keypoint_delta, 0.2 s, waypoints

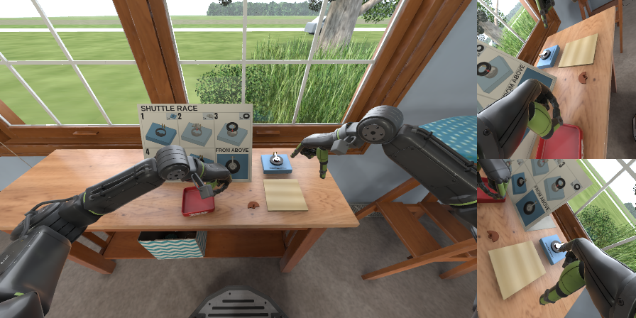R 227 371 377, 0 100 1, -59 -1 81, 72, tips 15 -12 123, 15 105 124, 6 44 74, -10 40 66, -21 39 59. L -61 447 323, 1 100 1, -74 1 -67, 0, tips 18 -39 106, 19 -51 107, 7 -44 68, -10 -42 60, -22 -40 54. Base. Camera 507, 0 68 74, 100 0 0

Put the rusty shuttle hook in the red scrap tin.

R500500500t501500500i500501500m500500500r500500500l500500500 L519503497501500499500500500t500500499i500499500m500500502r500501501l501500501 B500500500
